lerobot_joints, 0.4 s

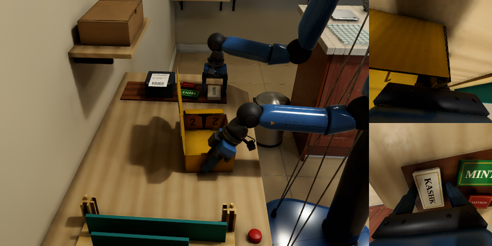R joints 19 6 93 0 -99 83, 452 -349 25, 0 -1 -100, 97 -22 0, 76. L joints -12 6 87 -5 -60 7, 586 122 28, 55 -4 -84, 11 99 2, 14. Torso joints 831. Base. Camera 771 907 755, -12 -81 -57, -99 15 0
{"right_j1.pos": 19.4, "right_j2.pos": 6.3, "right_j3.pos": 92.9, "right_j4.pos": -0.4, "right_j5.pos": -99.3, "right_j6.pos": 83.4, "right_grip.pos": 81, "left_j1.pos": -12.3, "left_j2.pos": 6.2, "left_j3.pos": 87.0, "left_j4.pos": -5.1, "left_j5.pos": -60.5, "left_j6.pos": 6.9, "left_grip.pos": 15, "t1.pos": 830.9, "forward.pos": 0.0, "left.pos": 0.0, "turn_left.pos": 0.0}

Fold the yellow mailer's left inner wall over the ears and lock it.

{"right_j1.pos": 19.4, "right_j2.pos": 6.5, "right_j3.pos": 92.7, "right_j4.pos": -0.3, "right_j5.pos": -99.3, "right_j6.pos": 83.5, "right_grip.pos": 75, "left_j1.pos": -12.3, "left_j2.pos": 6.0, "left_j3.pos": 86.0, "left_j4.pos": -5.6, "left_j5.pos": -58.8, "left_j6.pos": 7.2, "left_grip.pos": 12, "t1.pos": 830.5, "forward.pos": 0.0, "left.pos": 0.0, "turn_left.pos": 0.0}
